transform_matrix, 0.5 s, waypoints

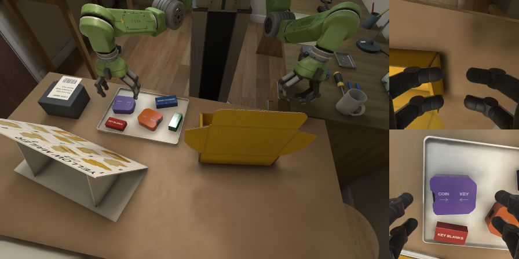R 376 -408 87, 0 0 -100, 7 100 0, 98, tips 18 -57 147, 18 57 147, -18 57 147, -18 -57 147. L 442 197 131, 25 -18 -95, 9 98 -17, 24, tips 18 20 130, 18 -20 130, -18 -19 130, -18 20 131. Base. Camera 920 -183 642, -56 6 -82, 3 100 6
right matrix: -0.998 0.069 -0.002 0.376 0.069 0.998 -0.001 -0.408 0.002 -0.001 -1.000 0.087; gripper: 0.098; thumb: 0.018 -0.057 0.147; index: 0.018 0.057 0.147; middle: -0.018 0.057 0.147; ring: -0.018 -0.057 0.147
left matrix: -0.965 0.091 0.247 0.442 0.046 0.982 -0.184 0.197 -0.260 -0.166 -0.951 0.131; gripper: 0.024; thumb: 0.018 0.020 0.130; index: 0.018 -0.020 0.130; middle: -0.018 -0.019 0.130; ring: -0.018 0.020 0.131
base: 0.000 0.000 0.000

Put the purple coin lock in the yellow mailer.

right matrix: -0.992 0.125 0.001 0.379 0.125 0.992 0.003 -0.408 0.000 0.003 -1.000 0.028; gripper: 0.094; thumb: 0.018 -0.055 0.147; index: 0.018 0.055 0.147; middle: -0.018 0.054 0.147; ring: -0.018 -0.054 0.147
left matrix: -0.965 0.091 0.248 0.443 0.045 0.982 -0.184 0.197 -0.260 -0.166 -0.951 0.131; thumb: 0.018 0.019 0.130; ring: -0.018 0.021 0.131
